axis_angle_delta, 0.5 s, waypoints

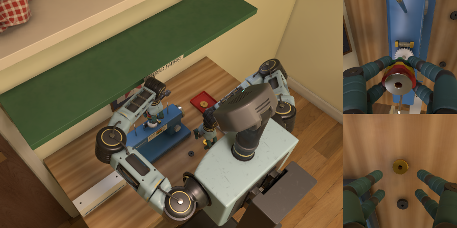R 338 -181 50, 9 1 -100, -99 6 -9, 52, tips 19 -34 131, 19 34 131, -19 34 131, -19 -34 131. L 504 4 250, 16 1 -99, -99 0 -16, 23, tips 19 19 130, 19 -20 130, -19 -17 130, -19 17 130. Base. Camera -141 444 1349, 44 -38 -81, -65 -76 0

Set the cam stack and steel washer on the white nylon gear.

right rotation: -0.01 0.67 -0.74 0.5; gripper: 5.2; thumb: 0.0 0.0 0.0; index: 0.0 0.0 0.0; middle: 0.0 -0.1 -0.1; ring: 0.0 0.1 -0.1
left position: 0.0 0.0 -1.2; gripper: 0.8; thumb: 0.0 -1.0 -0.4; index: 0.1 1.5 -0.6; middle: 0.1 0.8 -0.3; ring: 0.1 -0.8 -0.3
base: 0.0 0.1 0.1
